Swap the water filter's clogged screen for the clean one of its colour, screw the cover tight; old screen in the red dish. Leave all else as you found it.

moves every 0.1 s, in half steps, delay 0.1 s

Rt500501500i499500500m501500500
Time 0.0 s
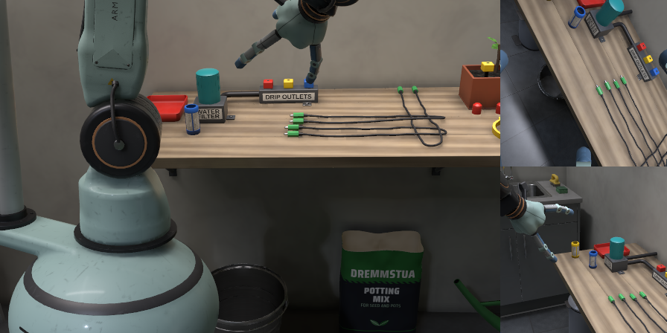C527 R509578522461565565583494556142t500418647i571541647m429541647e456499478

R499504504493502505500t500512500i490494500m510494500
R498508511485506512500
R494516525470510523500t500511499i491495499m509495499
R490524538453516534500t500507499i491495499m509495499
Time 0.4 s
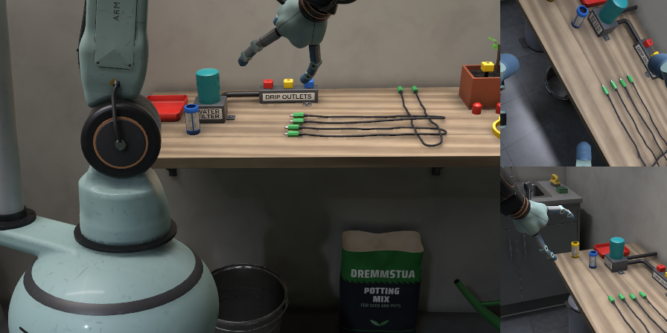C527 R508579524459567561585503553126t500429647i561535647m439535647e456499478

R490528548443524535500t500506500i496498500m504498500
R489530553439528530500t500505500i496498500m504498500
R488530555437532525500t500499501i493496501m507496501
R485528560438534516500t500510502i479488500m521488500
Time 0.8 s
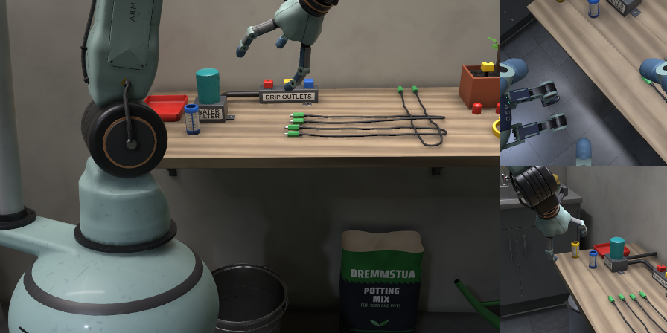C527 R506586533450578537586543527112t500436647i556532647m444532647e463501481

R483528566439538509500t500501500i499499500m501499500
R482526568441540502500t500512500i489493500m511493500
R480524569447540495500t500497498i511506499m489506499
R478520569454540491500t500497499
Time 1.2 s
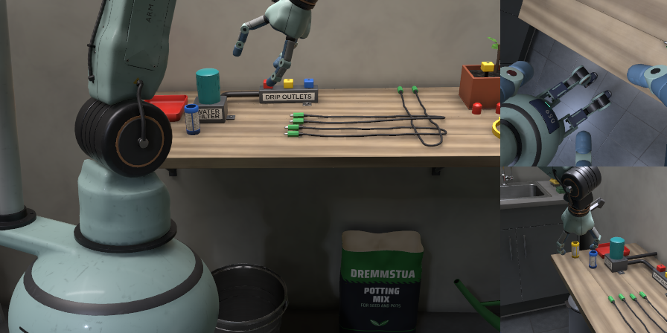C527 R502592546453587513585549482091t500443647i545526647m455526647e468504489

R474518571461540486500
R472516571467540484500
R469512568471540483500t500499500
R467510567476540481500
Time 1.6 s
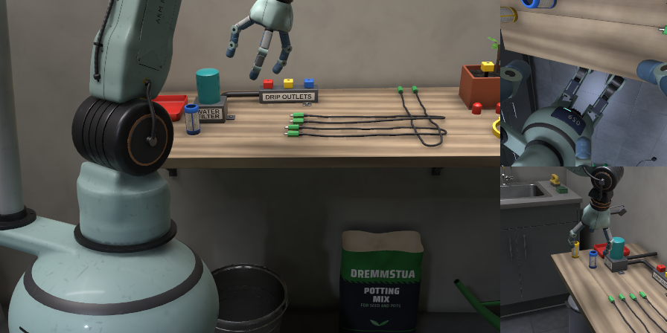C527 R497596561464593499579530446108t500438646i554531646m446531646e470507497

R463510568483538481500
R462508565485536482500
R461506563489534481500
R458504562493534481500
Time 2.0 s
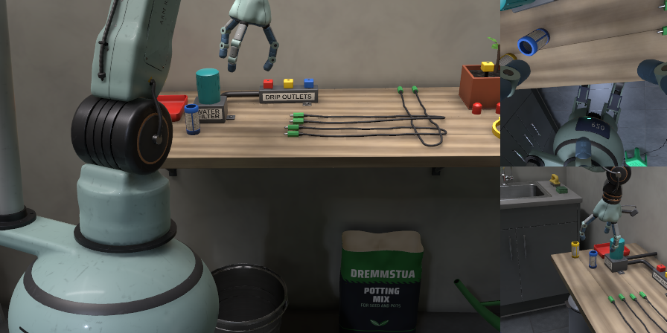C527 R490598575477597493563510423109t500438647i554531646m446531646e468511505

R454502561496534482500
R451500560498534484500
R450500556500532483500
R449500554501532485500
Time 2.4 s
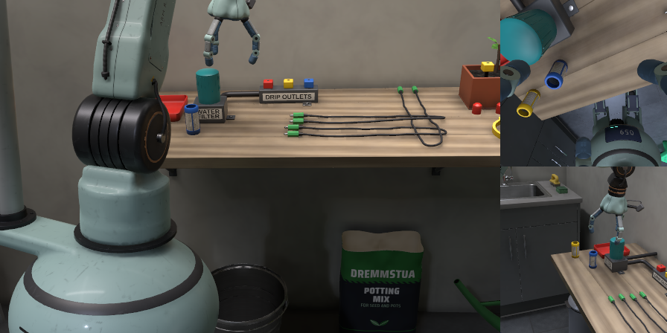C527 R480598589489599495543500410109t500438646i554531646m446531646e464513512

R448498550504530488500
R449498548507528489500
R458496538506524492500
R471498525504516494500
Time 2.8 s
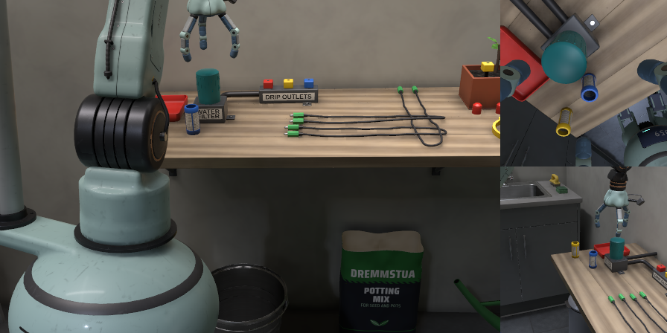C527 R470598599498600499522499403109t500438646i554531646m446531646e459516517

R484500514503508497500
hold
hold
R502498499500500500500
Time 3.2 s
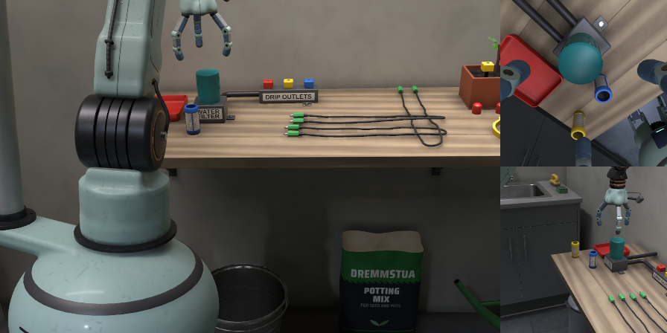C527 R467597602500600500517500401109t500438646i554531646m446531646e457517518

hold
R501504502t500508500i493496500m507496500
R502520506t500513500i489494500m511494500
R506538511i489494500m511494500
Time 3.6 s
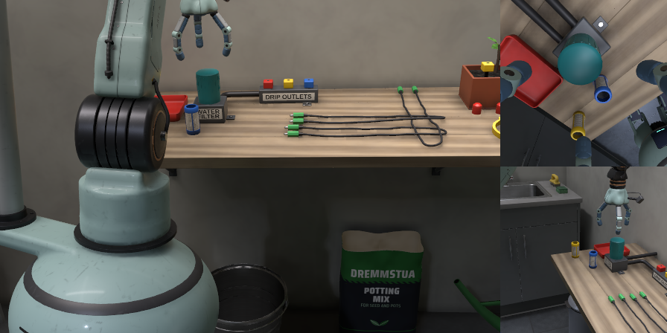C527 R467598602500600500517500401102t500442647i551530646m449529646e457517518

R508552512i489494500m511494500
R506560511500502500500t500503500i489494500m511494500
R503562508t500503500i490494500m510494500
R501560504t500508500i490494500m510494500
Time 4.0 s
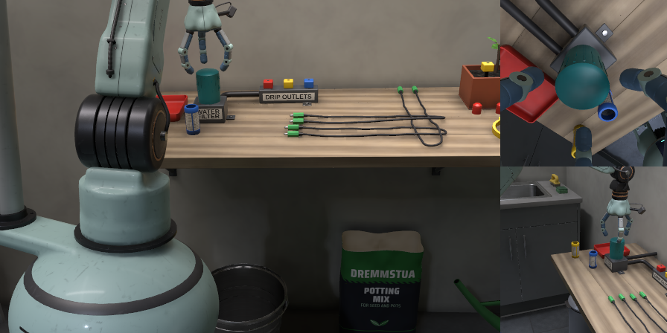C527 R468609605500600500516500401076t500451647i538522646m462522646e458520523

R500548500t500512500i490494500m510494500
R499536498t500512500i490494500m510494500
R500518500t500512500i499500500m510494500
Rt500509500i501501500m499501500
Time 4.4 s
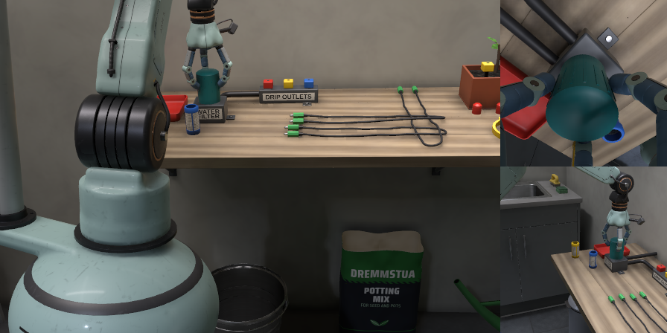C527 R468619605500600500516500401055t500463647i530517647m471517647e459523526

Rt500511497i484491494m515491494
Rt500521491i469482485m528483485
Rt500528487i462477477m537478477
Ri463479479
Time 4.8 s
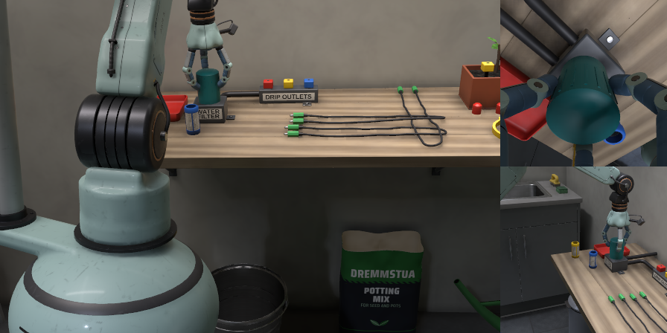C527 R468619605500600500516500401052t500465646i530517646m472517646e459523526

Rm535479478
R500500500500494500500m535479479
R500500500500476500500
R500498500500452500500
R497498499500424500500
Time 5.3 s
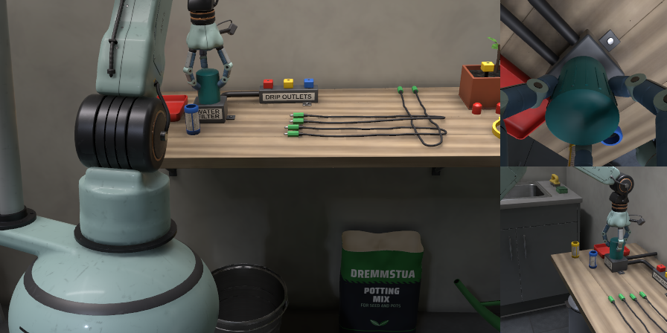C527 R469619605500600500520500402051t500465646i528517646m472516646e459523526

R497498499500402500500i467478480m537482479
R497496499500392500500
R497496499500392500500
R497496499500392500500
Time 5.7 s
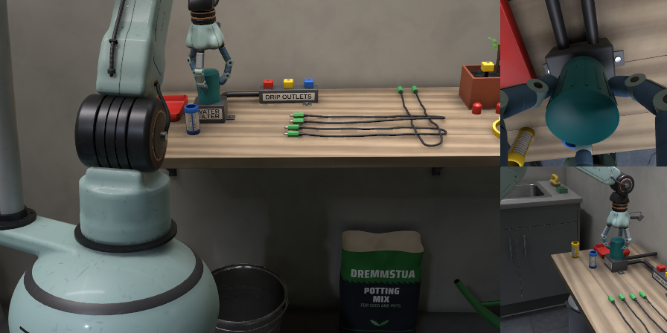C527 R469619605500600500577500437051t500466646i528517646m472517646e459523526

R497494499500392500500
R497494499500392500500
R497494497500392500500t500527489m536479478
R497494497500392500500
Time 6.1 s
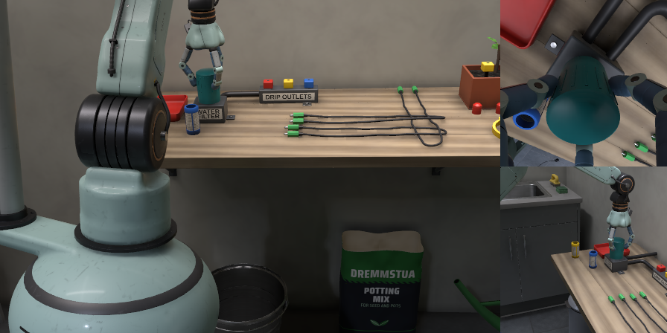C527 R469619605500600500600500501051t500466646i529517646m472517646e459523526

R497494497500392500500
R497494497500394500500
R497494497500392500500
R497494497500392500500
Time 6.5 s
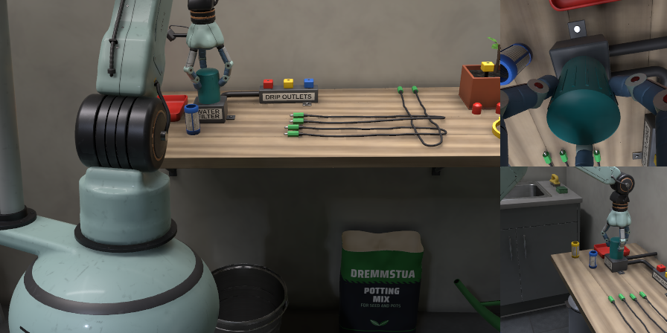C527 R469619605500600500562500578051t500466646i529518646m472517646e459523526

R497494497500394500500
R497494497500392500500
R496494495500392500500
R498494494500392500500
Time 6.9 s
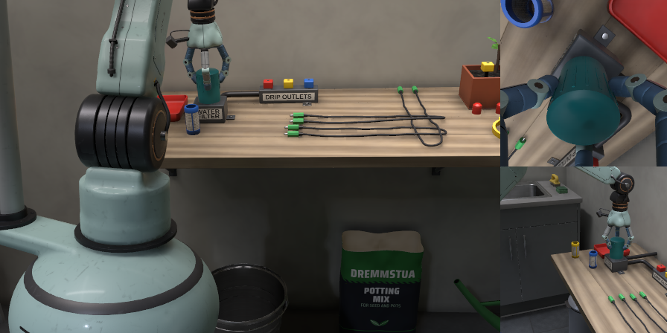C527 R469618606500600500488500599051t500466646i528518646m472517646e459523526

R499494496500392500500t500526489i465478479m537480478
R499494496500392500500
R499494496500392500500
R499494496499392498500
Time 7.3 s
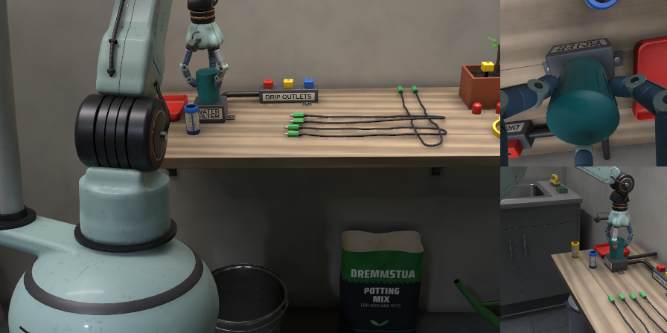C527 R468618605500600500421500561051t500466646i528518646m471517646e459523526

R499494496499392498500
R499494496500394500500
R501494496500392500500
R501494497500392500500i466479480m538481478
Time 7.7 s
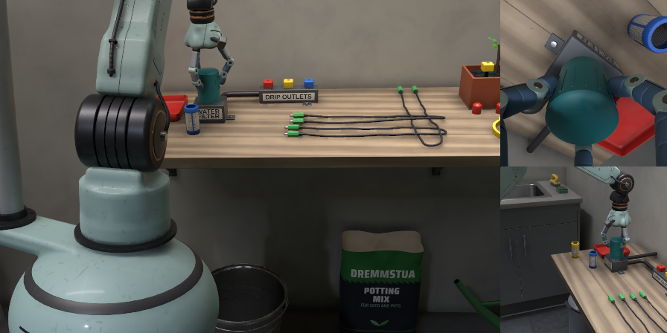C527 R468618605500600500401500487051t500465646i528517646m471516646e459523526

R499494498500392500500
R499494498500392500500
R499494498502402499500
R499494498502442499500
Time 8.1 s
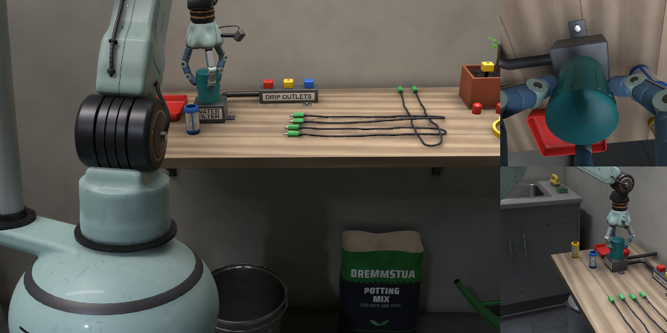C527 R468618605500600500440500420051t500465646i528517646m472516646e459523526

R499496498500480500500
hold
hold
R501500502t500520493i474485488m528487487
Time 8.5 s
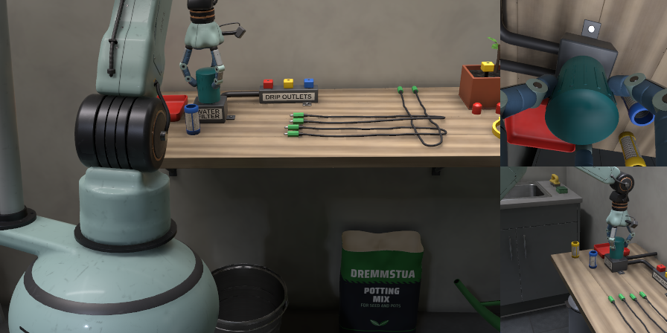C527 R468618605500600500463500407051t500465646i528517646m472516646e459523526

R501502502t500506499i492495498m509496498
R501502502500506500500t500498500i501500500m499500500
R501504502500520500500t500496500i502501500m497501500
R501504502500554500500t500495500i505503500m495502500
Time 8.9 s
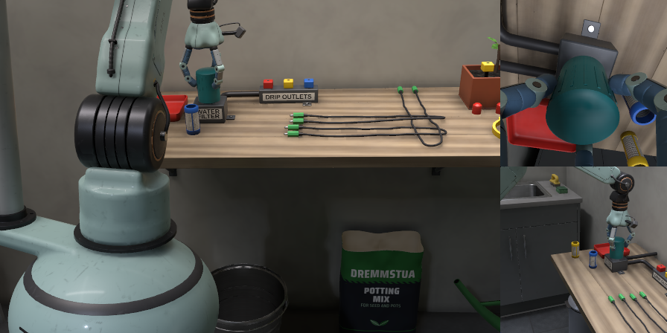C527 R468618605500600500461500408054t500464646i530517647m471518647e459523526

R501502502500588500500t500493500i506504500m492504500
R500500500500606500500t500497501i506504500m494503500
R500500500500608500500i503502500
R500500500500610500500i501500500m499500500
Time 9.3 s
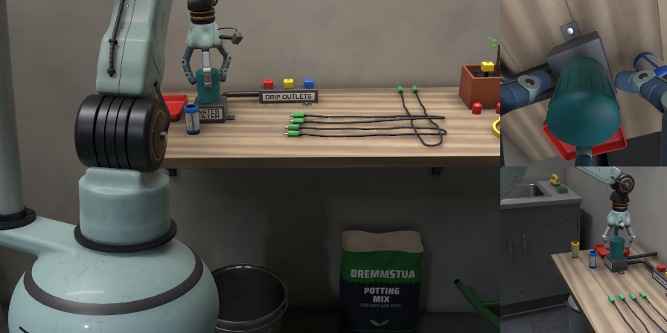C527 R468619605500600500412500452068t500458647i536521647m464521647e459524526

R500500500500608500500
R500500500500610500500
R500500500500610500500
R500500500500608500500
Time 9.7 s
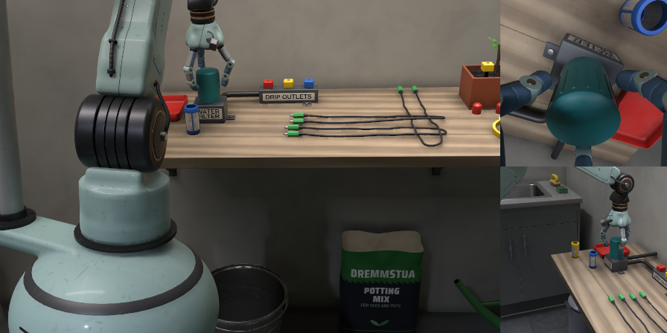C527 R469619605500600500405500531068t500458647i537521647m463521647e459523526

R500500500500608500500
R500500500501608502500
R500500500501608502500
R500500500498610501500
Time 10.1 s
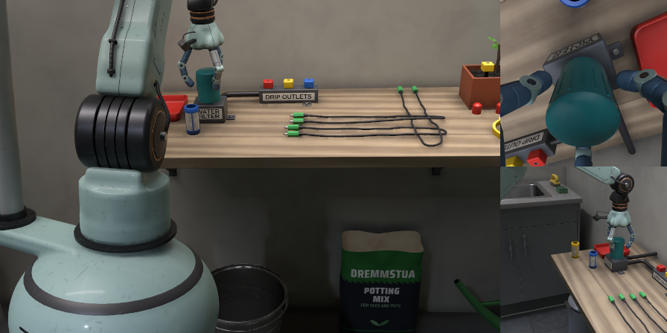C527 R468619605500600500456500590068t500458647i537521647m463521647e459523526

R500500500498610501500
R500500500500608500500
R500500500500608500500
R500500500500610500500
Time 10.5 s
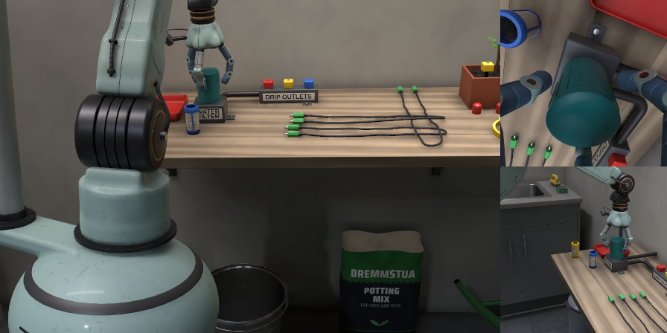C527 R469619605500600500535500594068t500458647i537521647m463521647e459524526

R500500500500610500500
R500500500500608500500
R500500500500608500500
R500500500500610500500
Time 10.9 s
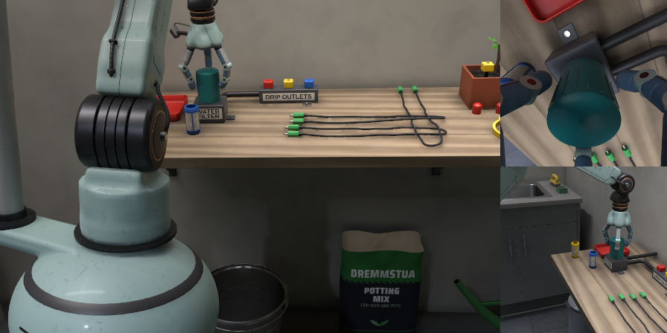C527 R468619605500600499592500539068t500458647i537521647m463521647e459524526

R500500500500610500500
R500500500500608500500
R500500500500610500500
R500500500500608500500
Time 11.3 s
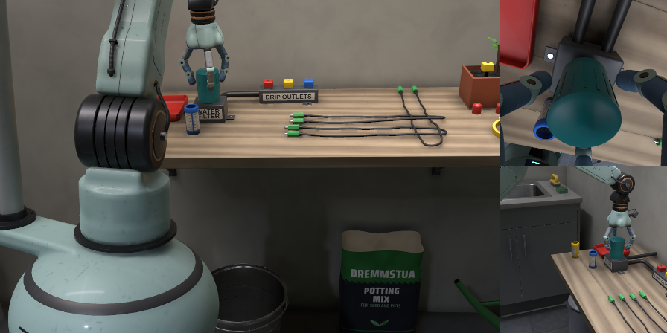C527 R468619605500600499592500460068t500458647i537521647m463521647e459524526

R500500500500608500500
R500500500500608500500
R500500500500602500500
R500500500500564500500
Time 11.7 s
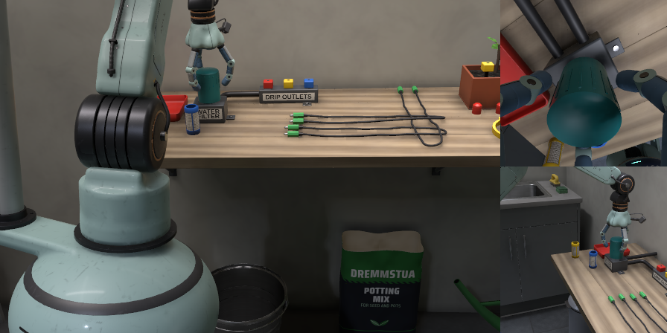C527 R468619605499600500543500410068t500458647i537521647m463521647e459524526

hold
hold
hold
R500498500t500513500i490494500m511494500
hold
